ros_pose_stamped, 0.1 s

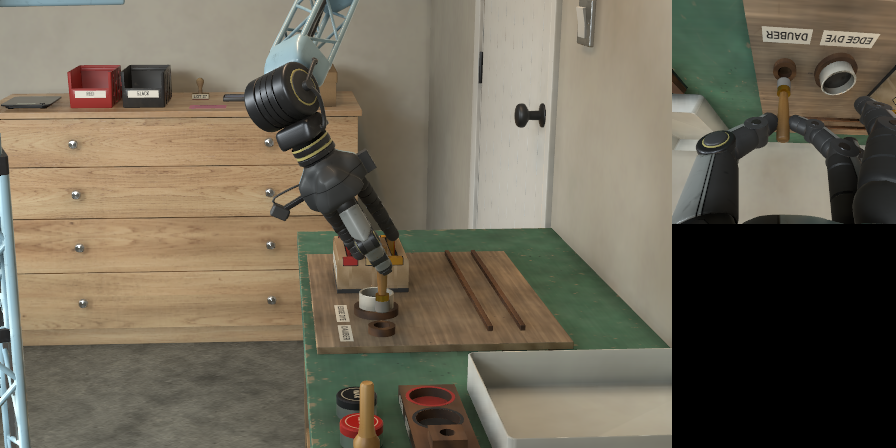R 449 -509 132, 48 -16 -86, 34 94 1, 10, tips 0 -19 175, 30 94 176, 0 14 177, -30 95 177. Camera -203 -1860 569, 38 89 -25, 92 -40 0
pose: {position: {x: 0.4494, y: -0.5089, z: 0.1316}, orientation: {x: 0.166, y: 0.951, z: -0.039, w: 0.260}}
gripper: {position: 0.0098}
thumb: {thumb_x: 0.0000, thumb_y: -0.0187, thumb_z: 0.1749}
index: {index_x: 0.0303, index_y: 0.0940, index_z: 0.1758}
middle: {middle_x: 0.0000, middle_y: 0.0145, middle_z: 0.1768}
ring: {ring_x: -0.0303, ring_y: 0.0945, ring_z: 0.1766}

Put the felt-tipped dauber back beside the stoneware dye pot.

pose: {position: {x: 0.4490, y: -0.5091, z: 0.1240}, orientation: {x: 0.167, y: 0.950, z: -0.041, w: 0.259}}
gripper: {position: 0.0001}
thumb: {thumb_x: 0.0000, thumb_y: 0.0026, thumb_z: 0.1654}
middle: {middle_x: 0.0000, middle_y: -0.0180, middle_z: 0.1595}
ring: {ring_x: -0.0303, ring_y: 0.0943, ring_z: 0.1767}
